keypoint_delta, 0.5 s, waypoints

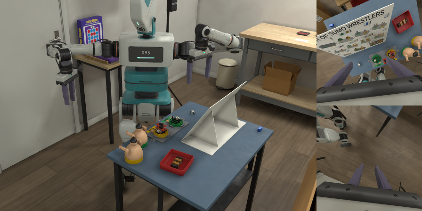R -461 786 1510, 0 100 0, -33 0 -94, 43. L 229 663 1560, 0 100 0, -77 0 -64, 128. Base. Camera 979, 1 47 88, 100 -2 0

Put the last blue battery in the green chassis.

R499499503499501498498500498 L498500499501499499501499499 B511500541
